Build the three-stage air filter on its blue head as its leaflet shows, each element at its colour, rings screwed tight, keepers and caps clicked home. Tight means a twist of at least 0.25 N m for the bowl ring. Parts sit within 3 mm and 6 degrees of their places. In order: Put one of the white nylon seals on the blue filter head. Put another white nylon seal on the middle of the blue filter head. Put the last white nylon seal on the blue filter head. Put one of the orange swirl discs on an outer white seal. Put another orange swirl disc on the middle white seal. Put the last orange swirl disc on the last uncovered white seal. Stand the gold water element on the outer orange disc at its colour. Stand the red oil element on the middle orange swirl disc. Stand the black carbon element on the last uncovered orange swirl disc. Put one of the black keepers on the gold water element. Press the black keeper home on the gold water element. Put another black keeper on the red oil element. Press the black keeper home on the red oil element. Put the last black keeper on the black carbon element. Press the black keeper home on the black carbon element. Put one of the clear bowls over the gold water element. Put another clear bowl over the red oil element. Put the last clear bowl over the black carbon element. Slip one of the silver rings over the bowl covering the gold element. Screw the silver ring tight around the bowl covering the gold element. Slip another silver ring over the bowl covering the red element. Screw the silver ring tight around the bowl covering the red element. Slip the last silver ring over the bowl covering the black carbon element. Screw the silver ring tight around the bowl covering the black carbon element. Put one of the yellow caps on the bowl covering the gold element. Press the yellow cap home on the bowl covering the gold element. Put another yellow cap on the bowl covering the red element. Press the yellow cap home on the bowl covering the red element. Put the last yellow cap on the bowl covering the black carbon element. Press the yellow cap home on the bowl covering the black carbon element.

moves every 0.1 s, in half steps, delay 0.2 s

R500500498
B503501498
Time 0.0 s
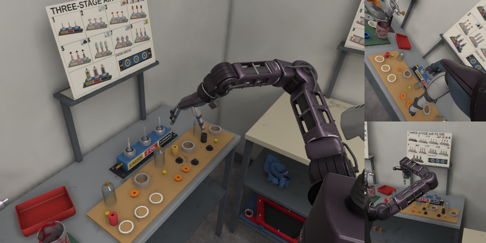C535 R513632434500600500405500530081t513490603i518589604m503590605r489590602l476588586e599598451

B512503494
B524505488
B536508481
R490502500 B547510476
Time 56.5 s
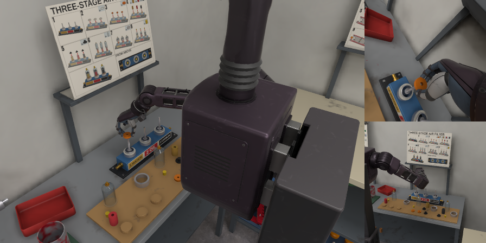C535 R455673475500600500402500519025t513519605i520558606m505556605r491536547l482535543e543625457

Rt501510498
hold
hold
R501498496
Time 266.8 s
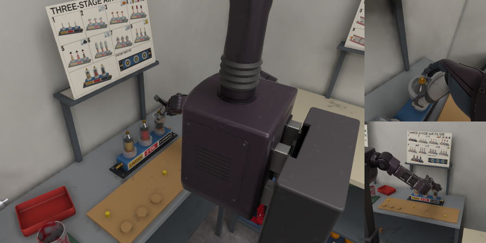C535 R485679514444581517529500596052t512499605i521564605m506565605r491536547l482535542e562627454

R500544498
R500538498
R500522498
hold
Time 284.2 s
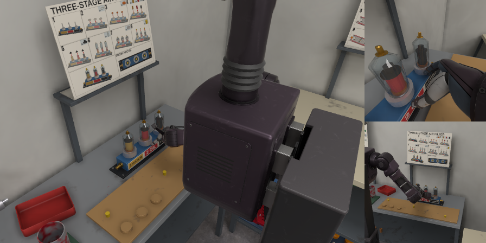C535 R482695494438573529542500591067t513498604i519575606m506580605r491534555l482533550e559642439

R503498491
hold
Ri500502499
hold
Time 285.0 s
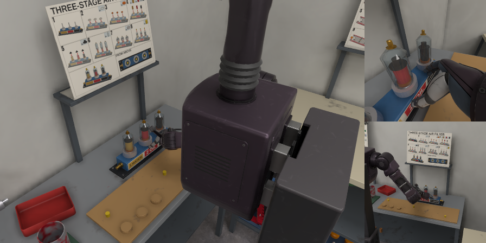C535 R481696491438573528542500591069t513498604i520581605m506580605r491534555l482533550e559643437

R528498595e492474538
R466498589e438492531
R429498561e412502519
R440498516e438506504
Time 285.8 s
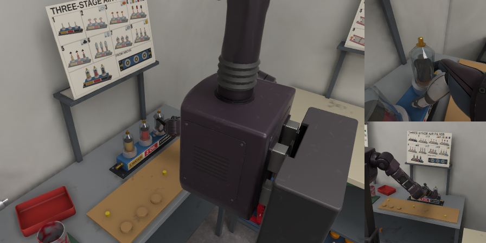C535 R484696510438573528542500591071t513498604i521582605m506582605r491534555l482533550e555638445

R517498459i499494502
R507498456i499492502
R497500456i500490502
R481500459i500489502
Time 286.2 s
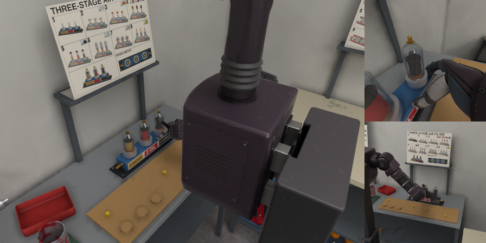C535 R489696504438573528542500591073t513498604i520586604m506580605r491534555l482533550e562638443

R470500465i501489502
R457500473i502488502
R450500480i502485502
R457500473i504480503
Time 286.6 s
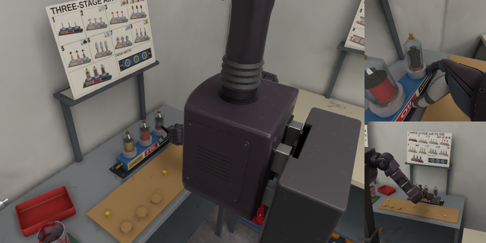C535 R488695497439573529543500590073t513498604i517588604m506580605r491534555l482533550e563641440

R474500468i506475504m501500500
R518502487i507473505e537488506
R573502524i503498501e566470521
R572498569i501509500e544464533
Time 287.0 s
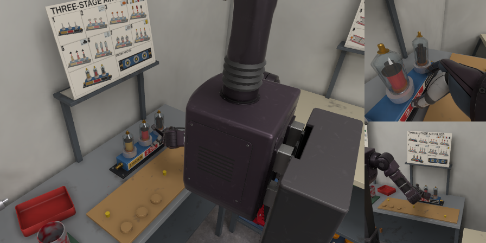C535 R482695492438573530543500590067t513498604i518576605m505580605r491534555l482533550e559643437

R536498593500498500500i500512499e496470539
R491496579499492494500
R464496549496484487500
R452494530493480483500
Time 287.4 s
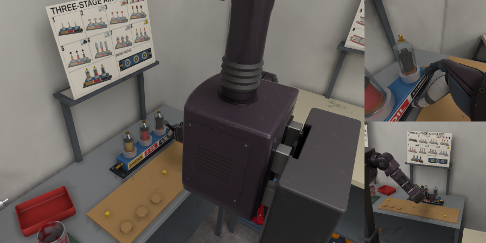C535 R494696504438573528542500591068t513498604i520577606m506580605r491534555l482533550e566637443

R458492525495482485500
R476494516498488490500
hold
R500498498
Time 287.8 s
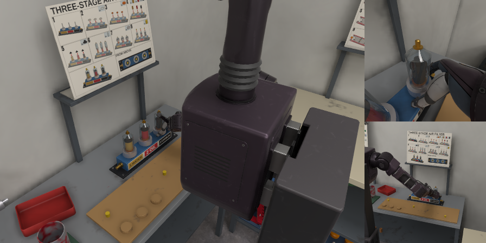C535 R486695512442580519531500595070t513498604i520580605m506580605r491534555l482533550e557633450

Rt500506500i500495500m500495500
hold
Ri500495500m500495500
Rt500501500i500495500m500495500
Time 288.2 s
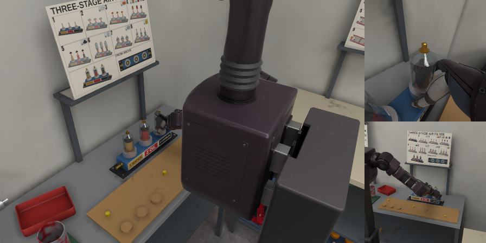C535 R485695513443581517528500596068t513499604i520579605m506580605r491534555l482533550e556633450

Ri500495500m500495500
Ri500495500m500495500
Ri500495500m500495500
Ri500495500m500495500
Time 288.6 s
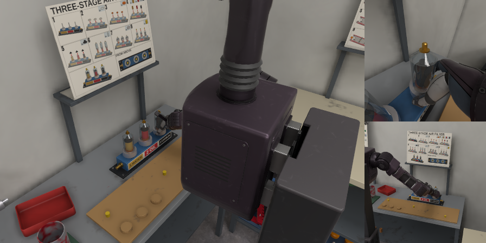C535 R485695513443581517528500596059t513502604i520573605m505574605r491534555l482533550e556633450

Rt500509500i500497500m500497500
Rt501524498i499491499m500492498r500500498l500500498
Rt502537494i499485498m499486496l501500498
Rt503538492i499483497m499483495r500500498
Rt503539491i499480496m499481495r500500498l501501498
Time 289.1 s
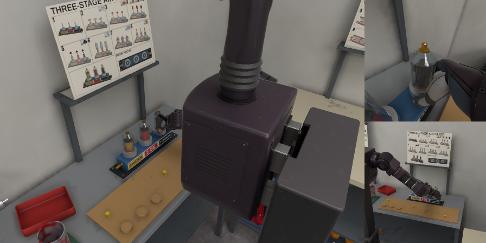C535 R485695513443581517528500596053t512504604i520570605m505570605r491534554l482533549e556633450

Rr500500498
Rt504538491r500500498l500500498
Rr500500498l500500498
hold
Rr500500498l500500498
R500500498500506500500
R500500498500516500500r500501498l500501498
R499498496500522500500
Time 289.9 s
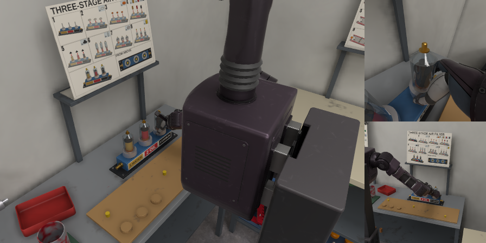C535 R485695513443581517528500596051t512505605i521569605m505569605r492534550l482533545e556633450

R499500496500526500500
R499500496500522500500t506538491i497481497r500501498l500501499
R499500496502516498500
R500500498502512498500
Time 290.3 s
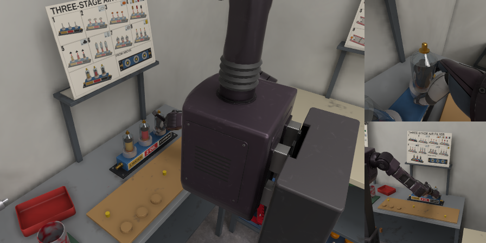C535 R485695513446581523540501592051t510505604i521569605m505569605r492535548l482534543e553635449

R502500498500512500500
R502500498500510500500t508538491
R502500498502510500500
R502500498502510500500
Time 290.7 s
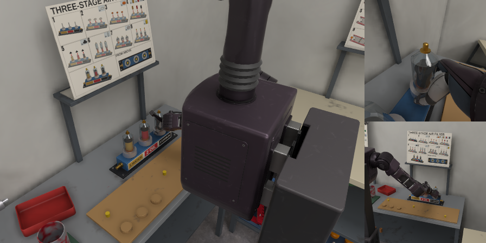C535 R485695513448581528548500588051t510505604i520569605m505570605r492536547l482535542e551636447

R502500498500512500500
R502498498500512500500
R502498498500510500500
R500498498500498500500
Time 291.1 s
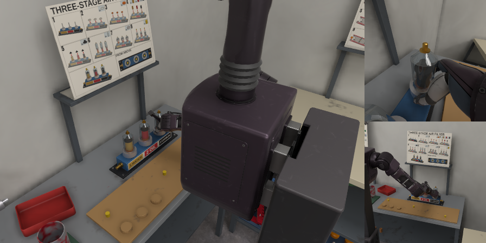C535 R485695513450581531553500585051t511505604i520569605m505570605r492536547l482535542e549637446

Rt509538491i497480496
hold
hold
hold
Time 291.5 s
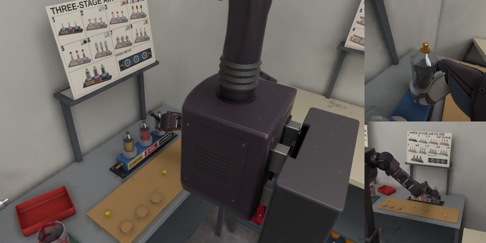C535 R485695513450581531553500585051t511505604i520569605m505570605r492536547l482535542e549637446

R502498498500510500500
R501498496500514500500
R501498496500512500500
hold
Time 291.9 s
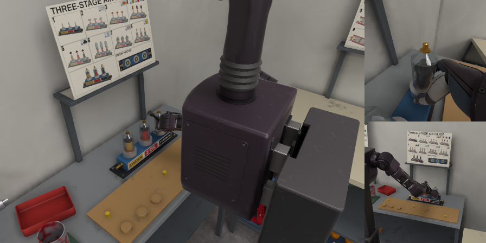C535 R485695513451581532555500583051t512505604i520569605m505570605r492536547l482535542e549637446

R502498498
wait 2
Rt505520498i499490499m500490498
Rt500499500i500499500m500499500
Rt500498500i500502500m500502500
Rt500497500i499504500m499504500
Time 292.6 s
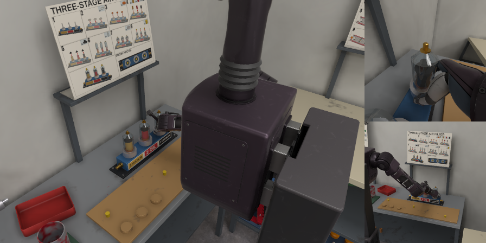C535 R485695513452581534557500582052t511505604i520569605m505570605r492536547l482535542e547638446

Rt501492500i499511500m500511500r500500501l500500501
Rt502491500i500512500m500511500r500498505l500498504
Rt501495500i500508500m500507500r500499504l500499503
Rt501501500i500502500r500498504l501498505
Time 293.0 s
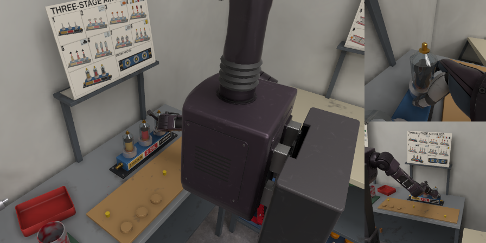C535 R485695513452581534558500581058t511501604i520572605m505573605r492536547l482535542e547638446

R500500498r500500504
Rl501499503
Rt500501500
Rr500500502l500500501
